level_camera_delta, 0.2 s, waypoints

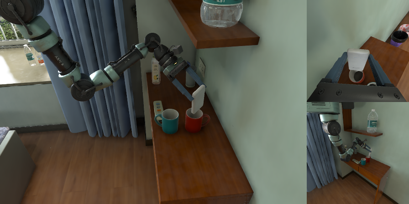R 143 461 655, 65 59 -48, -71 25 -65, 61. Camera 682, -2 61 79, 100 3 0

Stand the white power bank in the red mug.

R500514540469472504490
